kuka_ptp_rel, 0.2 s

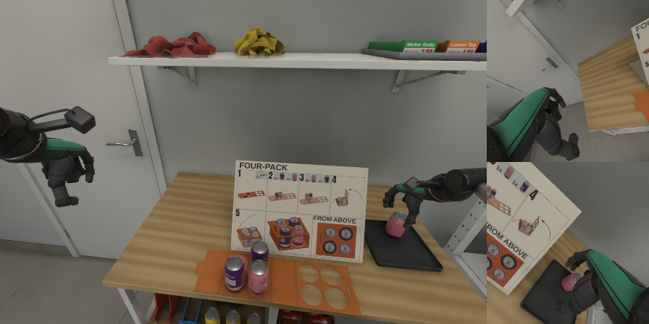R joints 15 63 -5 84 61 -60 4, 508 -523 1018, 0 1 -100, 99 -13 0, 69, tips 15 5 124, 24 89 125, 6 89 125, -10 40 66, -22 39 60. L joints 56 59 -33 119 57 -97 45, 470 260 1205, -1 0 -100, -100 -9 1, 37, tips 15 -11 112, 15 -82 113, 6 -43 74, -10 -41 66, -21 -39 59. Torso joints 384. Base. Camera 98 -11 1467, 86 -11 -50, -12 -99 0

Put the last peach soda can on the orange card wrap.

R: PTP_REL {A1 9.55, A2 -4.69, A3 -4.64, A4 -11.71, A5 -6.01, A6 0.79, A7 0.83}
R: GRIP(69.2)
L: PTP_REL {A1 -0.02, A2 0.05, A3 0.03, A4 0.07, A5 0.03, A6 0.00, A7 0.03}
L: GRIP(37.1)
